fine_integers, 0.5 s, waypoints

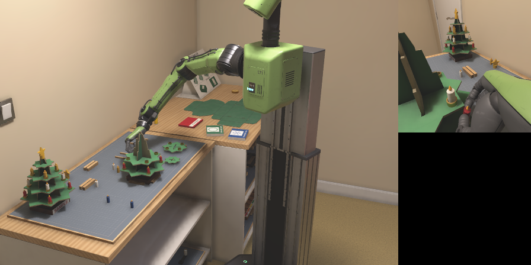R 315 -520 87, 22 55 -80, 94 -35 2, 2, tips 18 34 106, 19 57 108, 7 45 64, -11 42 57. Base. Camera 1394 982 949, -65 -66 -38, -71 70 -1
31510,-51951,8664,-22103,-15423,-7478,174,1792,3408,10605,1865,5678,10806,669,4485,6428,-1061,4200,5719,0,0,0

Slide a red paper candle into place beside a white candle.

31476,-51924,7860,-22517,-16268,-6515,70,1841,3806,10404,1943,5209,10585,670,4494,6431,-1064,4202,5710,0,0,0
